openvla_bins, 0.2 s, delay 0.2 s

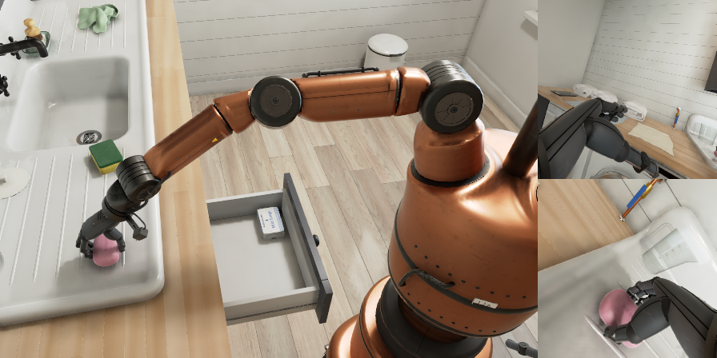R -354 155 974, -2 69 72, -97 16 -18, 49, tips 13 7 105, 18 69 105, 4 69 105, -11 69 102. L 351 272 645, -91 -10 41, 42 -40 82, 81, tips 13 10 103, 18 -89 104, 3 -89 105, -11 -90 102. Camera 1769, 2 -70 -71

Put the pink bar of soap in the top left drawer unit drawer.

156 119 121 129 129 127 109 128 128 128 128 128 128 128 128 128 128 128 128 128 128 128 128 128 128 255 128 128 128 128 128 128 128 128 128 128 128 128
